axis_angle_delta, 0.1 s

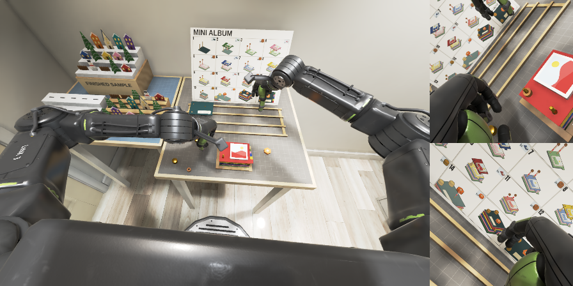R 615 -129 94, -1 0 -100, 98 18 -1, 74, tips 15 2 125, 24 91 126, 6 91 125, -10 40 66, -21 39 60. L 398 57 83, 1 0 -100, -93 36 -1, 9, tips 18 -29 106, 18 -64 108, 6 -43 74, -10 -40 66, -21 -40 59. Base. Head 5 57. Camera 94 6 547, 55 5 -84, 9 -100 0

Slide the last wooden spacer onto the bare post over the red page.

right position: 0.0 0.1 0.0; gripper: 7.4; thumb: 0.0 0.1 0.0; index: 0.0 0.0 0.0; middle: 0.0 -0.1 0.0; ring: 0.0 0.1 -0.1; little: -0.1 0.0 -0.1
left position: 0.1 0.0 0.0; thumb: 0.0 0.0 0.0; index: 0.0 0.0 0.0; middle: 0.0 0.0 0.0; ring: 0.0 0.0 0.0; little: 0.0 0.0 -0.1
base: -0.8 -0.9 5.7
